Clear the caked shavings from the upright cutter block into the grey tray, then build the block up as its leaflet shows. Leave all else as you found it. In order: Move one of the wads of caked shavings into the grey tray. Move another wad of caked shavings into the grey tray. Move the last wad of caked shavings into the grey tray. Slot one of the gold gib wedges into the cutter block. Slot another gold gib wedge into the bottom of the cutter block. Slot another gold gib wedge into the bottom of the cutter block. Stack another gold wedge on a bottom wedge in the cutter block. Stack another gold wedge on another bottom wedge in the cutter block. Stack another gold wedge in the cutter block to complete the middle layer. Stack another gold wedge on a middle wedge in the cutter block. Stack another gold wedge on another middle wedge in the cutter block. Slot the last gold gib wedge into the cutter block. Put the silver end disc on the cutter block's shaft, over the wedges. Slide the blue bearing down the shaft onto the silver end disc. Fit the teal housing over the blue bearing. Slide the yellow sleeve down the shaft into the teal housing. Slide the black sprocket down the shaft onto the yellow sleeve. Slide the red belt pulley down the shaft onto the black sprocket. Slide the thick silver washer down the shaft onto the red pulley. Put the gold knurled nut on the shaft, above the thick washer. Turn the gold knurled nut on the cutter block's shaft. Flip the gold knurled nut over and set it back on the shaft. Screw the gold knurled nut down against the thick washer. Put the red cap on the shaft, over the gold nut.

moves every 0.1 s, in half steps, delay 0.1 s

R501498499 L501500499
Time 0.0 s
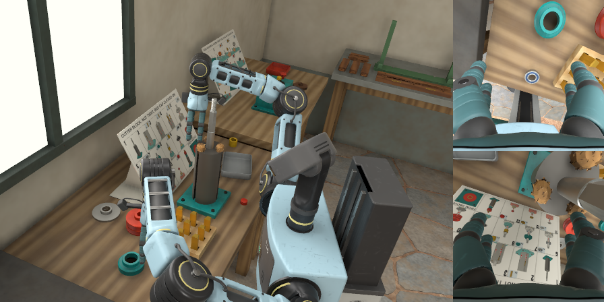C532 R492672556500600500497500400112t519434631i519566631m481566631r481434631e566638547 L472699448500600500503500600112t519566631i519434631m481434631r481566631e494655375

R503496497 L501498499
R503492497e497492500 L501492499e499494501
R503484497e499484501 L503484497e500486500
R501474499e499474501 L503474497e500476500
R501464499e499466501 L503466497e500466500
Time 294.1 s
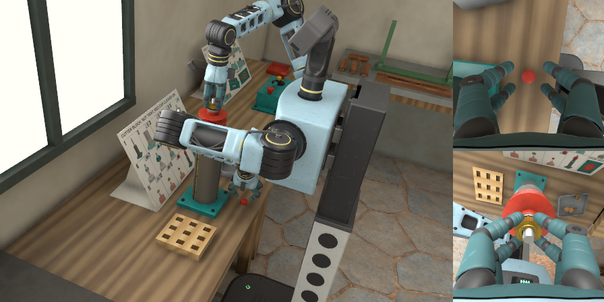C532 R505642542500600500522500598011t520487628i519514629m481514629r481486630e558578596 L541726542512591540596500471039t519527631i519473631m481472631r481527631e479636486

R501498497500538500500
hold
R501498497500508500500
hold
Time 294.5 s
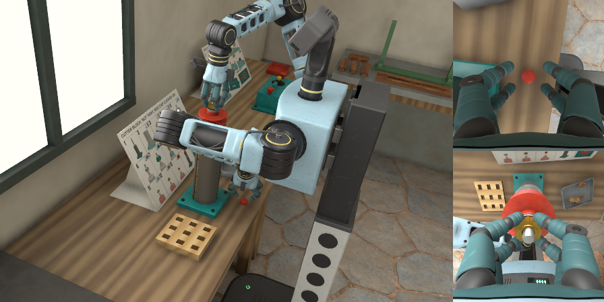C532 R505642542500600500541500591011t520487628i519514629m481514629r481486630e559576594 L541726542512591540596500471039t519527631i519473631m481472631r481527631e479636486

hold
hold
R501498497500494500500t499508497i500485493m500485493r500516493
R501498497500488500500t500499500i500499500m500499500r500499500
R501498497500480500500t500498500i500502500m500502500r500498500e498502501
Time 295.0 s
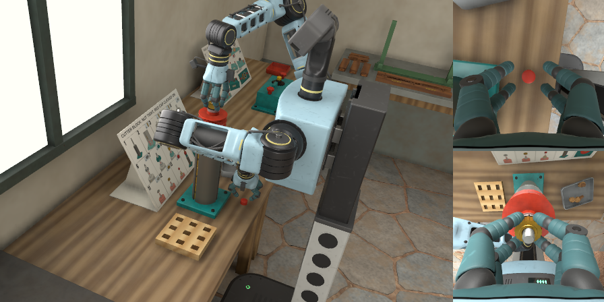C532 R505642542500600500541500591011t520487628i519514629m481514629r481485630e559576594 L541726542512591540596500471039t519527631i519473631m481472631r481527631e479636486

R502500499500472500500t500496500i500504500m500503500r500496500
R502500499500454500500t499493501i500507500m500507500r500493500
R502500499500432500500t499490502i500509501m500508501r500491501
R502498499500406500500i500508501m500508501
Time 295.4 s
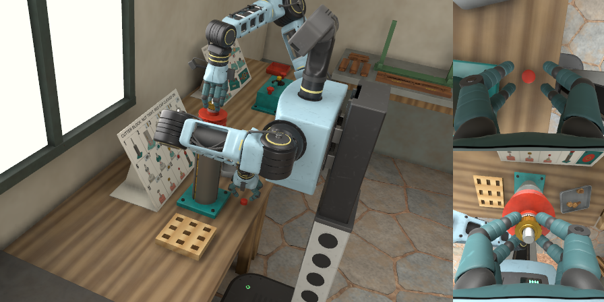C532 R505642542500600500527500596020t520482629i519519630m481519630r481481630e559577595 L541726542512591540596500471039t519527631i519473631m481472631r481527631e479636486

R502498499500386500500t499496501i500504501m500504501r500496501e474530526
R502500499500374500500r500499500
R502500499500368500500
R502500499500366500500e473536524
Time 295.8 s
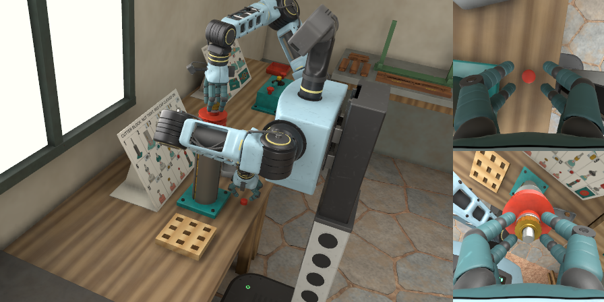C532 R505642542500600500471500596034t519475631i519525631m481525631r481474631e555581599 L541726542512591540596500471039t519527631i519473631m481472631r481527631e479636486

R502500499498364501500
R502500499500364500500
R502500499500364500500e475536517
R501500497500364500500
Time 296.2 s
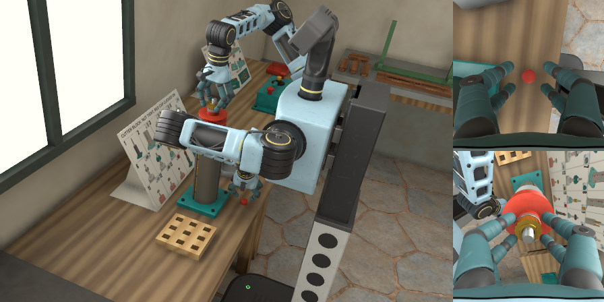C532 R505642542500600500414500551034t518475631i519525631m481525631r481475631e551587603 L541726542512591540596500471039t519527631i519473631m481472631r481527631e479636486

R501500497500364500500
R501500497500364500500e476536510
R502498499500368500500
R502498499500382500500
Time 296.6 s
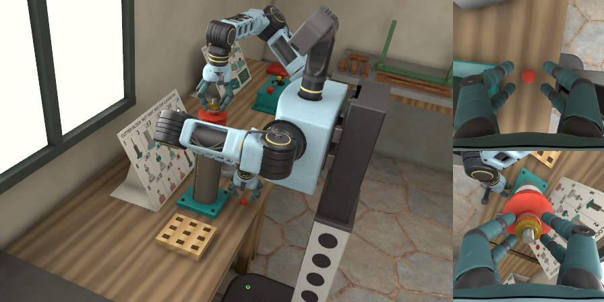C532 R505642541500600500402500479034t518475631i519525631m481525631r481475631e547593605 L541726542512591540596500471039t519527631i519473631m481472631r481527631e479636486

R502498499500404500500
R502500499500438500500
hold
hold
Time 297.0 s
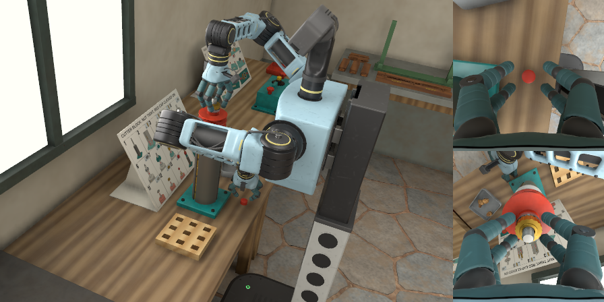C532 R505642542500600500429500429034t518475631i519525631m481525631r481475631e544597606 L541726542512591540596500471039t519527631i519473631m481472631r481527631e479636486

R503500497500496500500
hold
hold
R502498499500506500500t500505500i500494500m500494500r500506500e504492498
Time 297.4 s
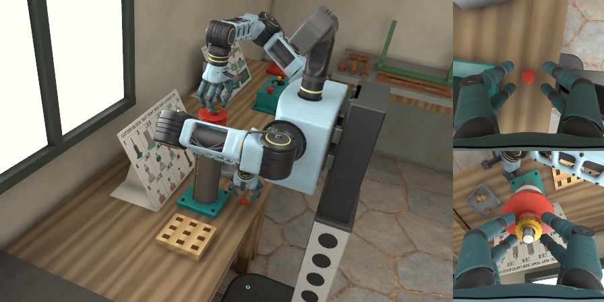C532 R505642542500600500433500426034t518475631i519525631m481525631r481475631e544598606 L541726542512591540596500471039t519527631i519473631m481472631r481527631e479636486

R502498499500518500500t500511500i500488500m500488500r500512500
R502498499500540500500t500511500m500488500
R502500499500562500500t500506500i500495500m500494500r500506500
R502500499500568500500t500504498i500491496m500491496r500509496
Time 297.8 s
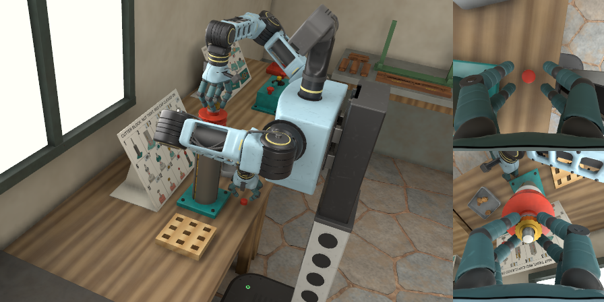C532 R505642542500600500427500431019t519483631i519518631m481518631r481482631e544597606 L541726542512591540596500471039t519527631i519473631m481472631r481527631e479636486

R502500499500566500500t500513494i500478490m500478489r500521490
R502500499500560500500t500520489i500468481m500467480r500532481e510482493
R501498497500556500500m500469482r500530483
R502498499500554500500i500471483
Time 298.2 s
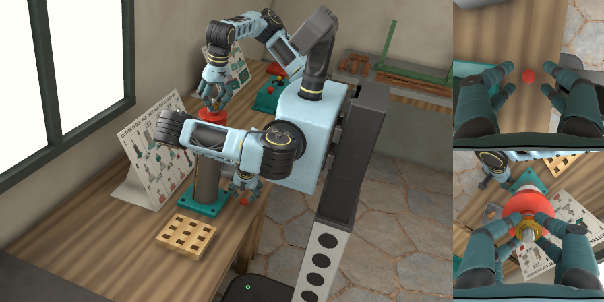C532 R505642542500600500408500461013t519485630i519514630m481515630r481485630e546595606 L541726542512591540596500471039t519527631i519473631m481472631r481527631e479636486

R501498497500554500500t499516493m500473484
R502498499500554500500r500529483
R502498499500554500500
R504498498500554500500
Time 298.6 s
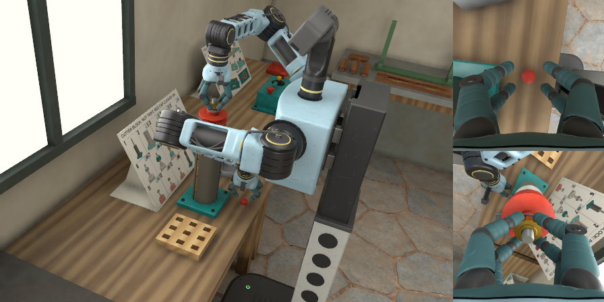C532 R505642542501600499400501491010t520487628i519513629m481513629r481485630e547592605 L541726542512591540596500471039t519527631i519473631m481472631r481527631e479636486

R504498498500554500500e512482493
R504500498500554500500
R501498497501554502500
R501498497501554502500
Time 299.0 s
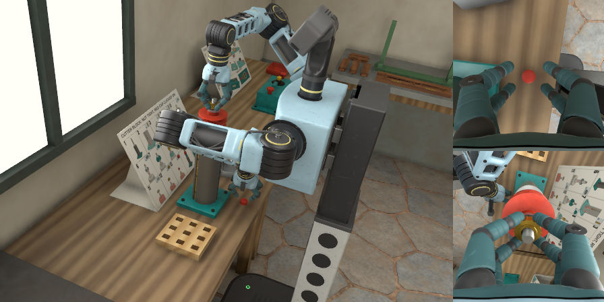C532 R505642542501600499402501521010t520487628i519513629m481513629r481485630e549590604 L541726542512591540596500471039t519527631i519473631m481472631r481527631e479636486

R501498497500554500500
R504498498500554500500
R502498499500554500500
R501498497500554500500e511484491
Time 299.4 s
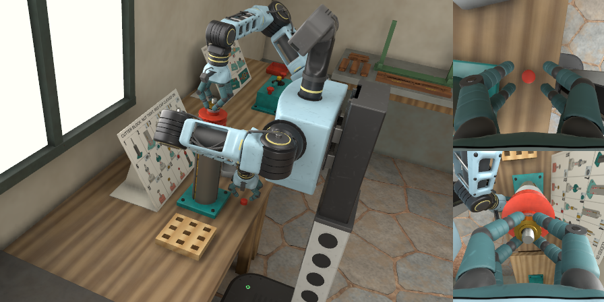C532 R505642542500600499413501549010t520487628i519513629m481513629r481485630e550588603 L541726542512591540596500471039t519527631i519473631m481472631r481527631e479636486

R501498497500554500500
R503498497500554500500
R503498497500554500500
R501498497500554500500
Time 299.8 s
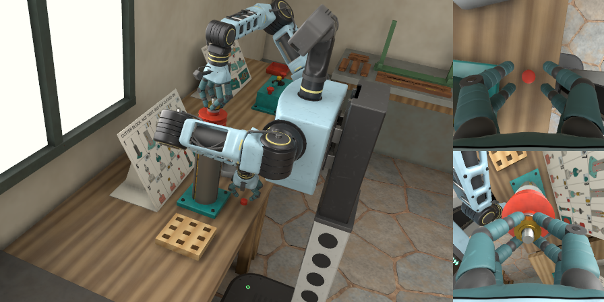C532 R505642542500600499431501572010t520487628i519513629m481513629r481485630e552585602 L541726542512591540596500471039t519527631i519473631m481472631r481527631e479636486

R501498497500554500500
R501498497502554499500e512482486
R503498497503554501500
R503498497500554500500
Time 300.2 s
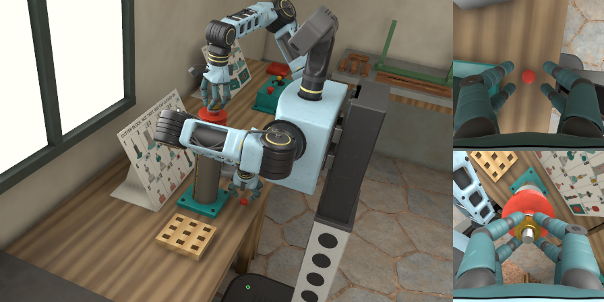C532 R505642542500600499455501589010t520487628i519513629m481513629r481485630e554583600 L541726542512591540596500471039t519527631i519473631m481472631r481527631e479636486

R503498497501554502500
R501498497500554500500
R501500497500554500500
R501498497500554500500e511484485
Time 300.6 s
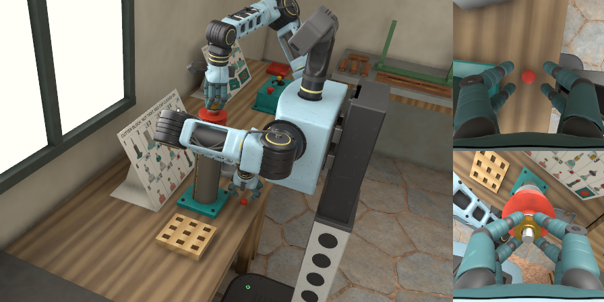C532 R505642542500600500484500599010t520487628i519513629m481513629r481485630e556580598 L541726542512591540596500471039t519527631i519473631m481472631r481527631e479636486

R501498497500554500500t498515493i501472484m501473484r501530482
R501498497500554500500
R501498497500554500500
R501498497500554500500
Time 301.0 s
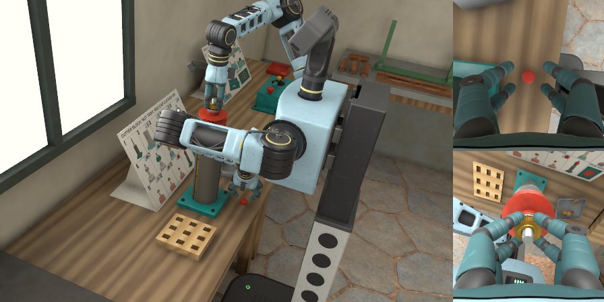C532 R505642542500600499514501599010t520487628i519513629m481513629r481485630e558578596 L541726542512591540596500471039t519527631i519473631m481472631r481527631e479636486

R501498497502552499500i501472484m501473484r501530482
R501498497502538499500i501472484m501473484r501530482
Ri501472484m501473484r501530482
R501500497501508502500i501472484m501473484r501530482
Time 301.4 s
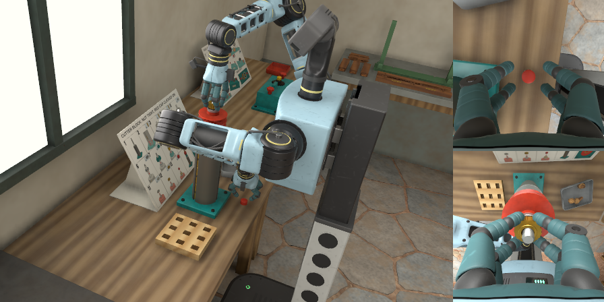C532 R505642542500600500540500591010t520487628i519513629m481513629r481485630e559576595 L541726542512591540596500471039t519527631i519473631m481472631r481527631e479636486

Ri501472484m501473484r501530482
Ri501472484m501473484r501530482
Ri501472484m501473484r501530482
Ri501472484m501473484r501530482
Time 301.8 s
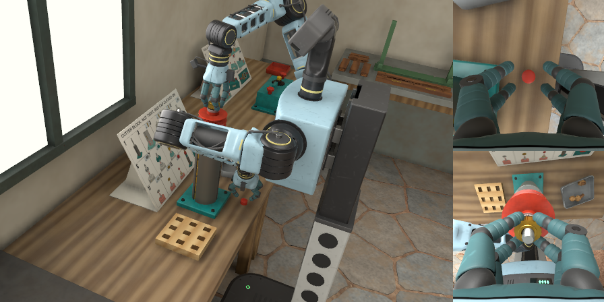C532 R505642542500600500544500590010t520487628i519513629m481513629r481485630e559576594 L541726542512591540596500471039t519527631i519473631m481472631r481527631e479636486

R501498497i502472484m502473484r501530482
R501494497i502472484m502473484r502530482
R501492497i502472484m502473484r502530482
R501492497i502472484m502473484r502530482
Ri502472484m502473484r502530482
R501496497i502472484m502473484r502530482
